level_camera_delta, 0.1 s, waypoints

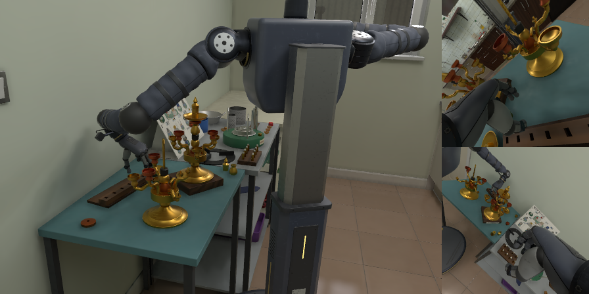R 328 226 1536, 0 100 0, -100 0 7, 25, tips 15 19 124, 15 74 125, 6 44 74, -10 40 66, -21 40 59. L -299 553 1285, 2 100 9, -98 0 19, 52, tips 15 -13 125, 24 -80 126, 7 -80 126, -10 -40 66, -21 -39 60. Base. Camera 656, 1 33 94, 100 -3 0

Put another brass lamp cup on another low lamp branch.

R500500500500500500499t500500500i500500500m500500499r500500500l500500500 L526517550494534502499t500499500i500501500m500501500r500500500l500500500 B500500500
